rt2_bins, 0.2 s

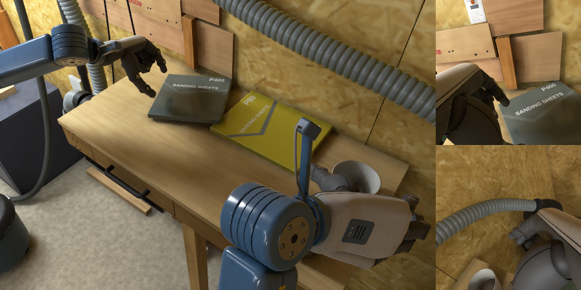R 675 -448 225, 74 35 -57, 36 -93 -10, 136, tips 21 -15 175, 30 148 177, 6 149 178, -18 150 173, -40 147 146. L 751 215 79, 36 -32 -88, -86 -48 -18, 51, tips 22 -17 177, 22 -117 178, 9 -62 105, -15 -57 94, -30 -56 85. Camera 238 -540 718, 50 49 -72, 70 -72 0

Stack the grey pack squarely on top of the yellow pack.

0 128 128 128 128 128 128 0 128 128 128 128 128 128 128 128 128 128 128 128 128 128 128 127 148 118 108 140 131 160 128 128 128 128 128 128 128 128 128 128 128 128 128 128 128
